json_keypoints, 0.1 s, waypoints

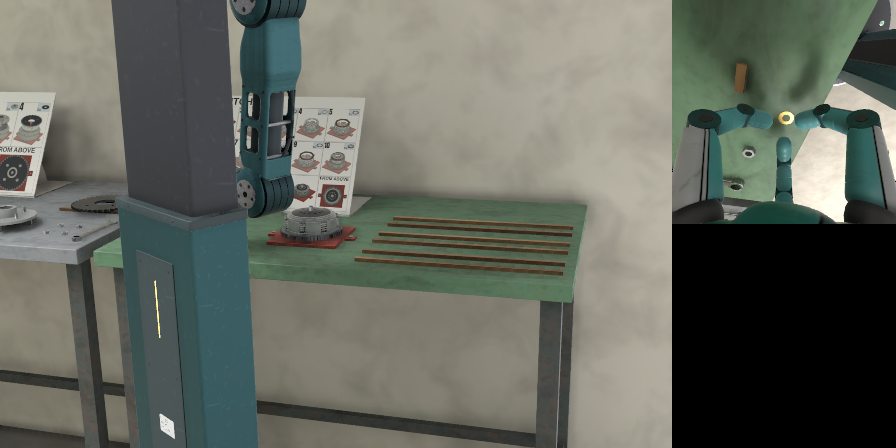R 118 310 867, 0 -1 -100, -95 -31 0, 29, tips 0 -23 136, 20 11 137, -20 12 137. Base. Camera -873 -1261 1404, 63 73 -26, 75 -66 -3
{"arm": {"points": [117.8, 310.5, 986.6, 141.3, 317.5, 866.5, 94.5, 302.1, 866.6], "thumb": [0.0, -23.3, 136.4], "index": [19.6, 11.3, 136.6], "middle": [-19.9, 11.5, 136.6]}, "base": [0.0, 0.0, 0.000]}

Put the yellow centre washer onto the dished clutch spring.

{"arm": {"points": [116.5, 308.8, 968.5, 139.1, 317.8, 848.4, 93.1, 300.1, 848.6], "thumb": [0.0, -23.4, 136.6], "index": [19.5, 11.9, 136.7], "middle": [-20.1, 11.8, 136.2]}, "base": [-0.1, 0.0, -0.001]}
